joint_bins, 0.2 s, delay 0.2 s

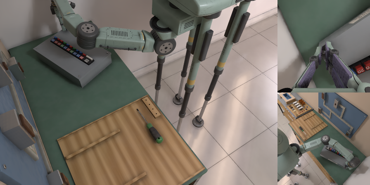R joints 17 103 82 75 80 101 102, 561 -489 94, 0 0 -100, 28 96 0, 7. Torso joints 560. Base. Camera 792 679 923, -32 -51 -80, -84 54 -1

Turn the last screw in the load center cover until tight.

128 126 126 128 130 130 194 0 128 128 128 128
